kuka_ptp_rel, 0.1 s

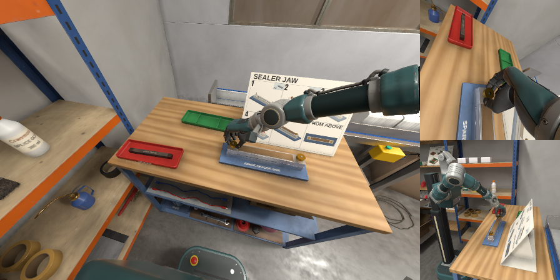R joints 127 26 -143 110 128 -14 -14, 505 -1 85, -1 1 -100, 47 88 1, 21, tips 13 29 124, 20 65 125, 4 65 125, -13 61 122, -27 63 109. Torso joints 600. Base. Camera 130 13 519, 65 14 -75, 21 -98 0

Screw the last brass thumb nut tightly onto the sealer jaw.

PTP_REL {A1 0.84, A2 -1.28, A3 -1.37, A4 0.75, A5 -7.47, A6 1.79, A7 10.62}
GRIP(6.7)
SET_torso({t1 1.6})
